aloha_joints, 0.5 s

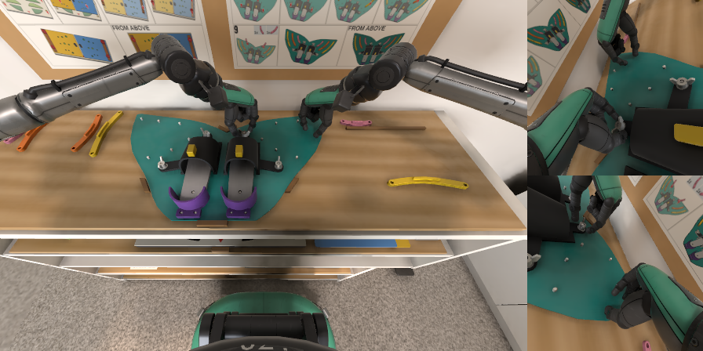R joints 91 54 -82 104 79 -53 6, 565 -127 31, 0 0 -100, 72 70 0, 10, tips 15 30 124, 15 65 125, 7 44 74, -10 40 66, -22 39 59. L joints 89 44 -79 102 79 -58 5, 550 51 40, -2 0 -100, -61 79 1, 12, tips 18 -28 124, 15 -66 126, 6 -43 68, -10 -41 62, -22 -40 55. Torso joints 172. Base. Head 0 43. Camera 173 0 383, 57 0 -82, 0 -100 0
[1.561, 0.761, -1.372, 1.772, 1.385, -1.006, 0.085, 0.12, 0.018, -0.028, 0.124, 0.015, -0.066, 0.126, 0.006, -0.043, 0.068, -0.010, -0.041, 0.062, -0.022, -0.040, 0.055, 1.592, 0.944, -1.439, 1.813, 1.384, -0.924, 0.112, 0.10, 0.015, 0.030, 0.124, 0.015, 0.065, 0.125, 0.007, 0.044, 0.074, -0.010, 0.040, 0.066, -0.022, 0.039, 0.059, 0.172, 0.000, 0.000, 0.000, 0.000, 0.748]

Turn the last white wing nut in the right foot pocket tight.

[1.623, 0.759, -1.319, 1.779, 1.443, -1.092, 0.090, 0.13, 0.016, -0.028, 0.125, 0.015, -0.066, 0.126, 0.006, -0.043, 0.072, -0.010, -0.040, 0.065, -0.021, -0.039, 0.059, 1.610, 0.969, -1.407, 1.818, 1.465, -0.962, 0.018, 0.11, 0.015, 0.030, 0.125, 0.015, 0.063, 0.126, 0.007, 0.044, 0.074, -0.010, 0.040, 0.066, -0.021, 0.039, 0.059, 0.172, 0.000, 0.000, 0.000, 0.000, 0.746]
